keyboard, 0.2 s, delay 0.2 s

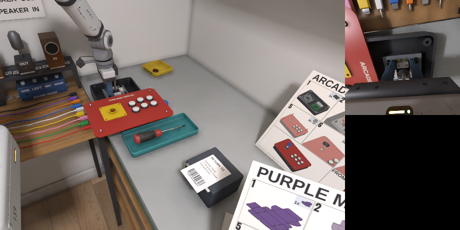R -241 518 770, 0 100 1, -47 0 88, 35. Base. Camera 554, 4 63 77, 100 -6 0

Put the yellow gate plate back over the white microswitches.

> r28
